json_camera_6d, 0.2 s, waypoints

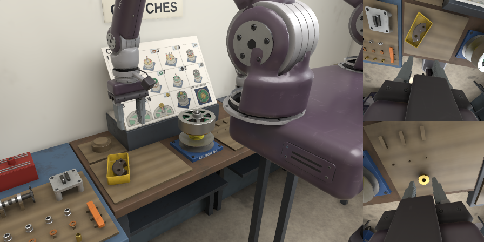R 233 9 1052, 1 90 44, 82 -26 51, 44. L -141 2 756, 0 90 44, 82 -26 52, 52. Base. Camera 532, -1 -90 -44
{"right": {"position": [0.233, 0.009, 1.052], "rotation": [-0.576, -0.355, 0.736, 0.817, -0.262, 0.513], "gripper": 0.044}, "left": {"position": [-0.141, 0.002, 0.756], "rotation": [-0.578, -0.354, 0.736, 0.816, -0.255, 0.518], "gripper": 0.052}, "base": [0.000, 0.000, 0.000]}

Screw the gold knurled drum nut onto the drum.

{"right": {"position": [0.233, 0.010, 1.053], "rotation": [-0.583, -0.351, 0.733, 0.813, -0.264, 0.520], "gripper": 0.044}, "left": {"position": [-0.141, 0.002, 0.756], "rotation": [-0.578, -0.353, 0.736, 0.816, -0.256, 0.518], "gripper": 0.052}, "base": [0.000, 0.000, 0.000]}
